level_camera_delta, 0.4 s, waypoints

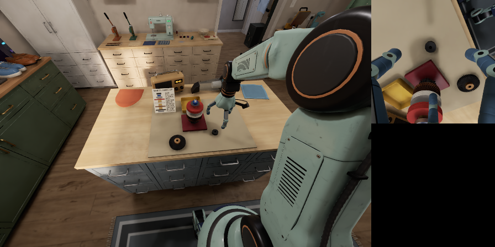R 184 489 441, 0 100 0, -84 0 -54, 116, tips 0 -66 147, 57 33 146, -57 33 147. Base. Head -6 51. Camera 667, 0 78 63, 100 0 0

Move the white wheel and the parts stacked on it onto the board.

R472464518499536500501t500500500i501500501m500500500 B500500500
